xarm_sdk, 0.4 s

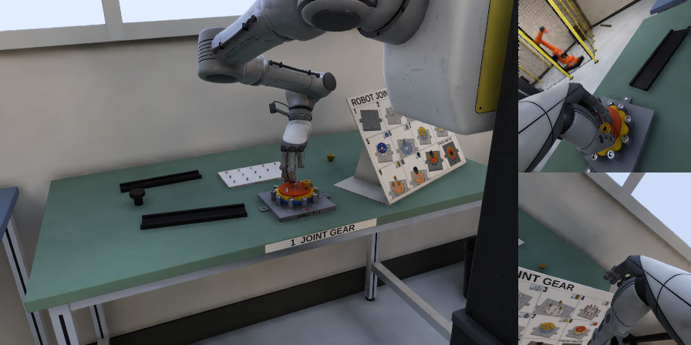R 559 -360 353, 0 0 -100, 100 0 0, 104, tips 9 -10 133, 25 112 135, 7 113 135, -11 113 131. L 535 117 71, -1 2 -100, 83 -56 -2, 15, tips 16 -36 134, 26 -66 135, 6 -68 135, -11 -47 61. Base. Camera -458 552 514, 88 -30 -37, -35 -94 -5
right.set_servo_cartesian([559.0, -360.0, 353.2, -179.9, 0.0, 90.0])
right.set_gripper_position(850)
right.move_thumb(8.8, -10.0, 133.1)
right.move_index(24.9, 112.3, 134.9)
right.move_middle(6.5, 112.7, 135.3)
right.move_ring(-11.4, 113.1, 131.3)
left.set_servo_cartesian([535.1, 116.6, 71.3, -178.8, -0.6, 55.8])
left.set_gripper_position(121)
left.move_thumb(16.2, -36.0, 133.9)
left.move_index(25.7, -66.2, 134.9)
left.move_middle(5.6, -67.6, 134.6)
left.move_ring(-11.0, -46.6, 60.6)
base.move(0.0, 0.0, 0.0)

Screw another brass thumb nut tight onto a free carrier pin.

right.set_servo_cartesian([559.6, -359.0, 353.4, -179.9, 0.0, 90.0])
right.move_thumb(8.8, -9.9, 133.1)
right.move_index(24.9, 112.2, 134.9)
right.move_ring(-11.4, 113.1, 131.4)
left.set_servo_cartesian([534.5, 115.4, 72.8, -179.2, -0.5, 56.0])
left.set_gripper_position(6)
left.move_thumb(15.2, -39.5, 132.8)
left.move_index(25.2, -64.6, 134.4)
left.move_middle(6.1, -65.2, 133.6)
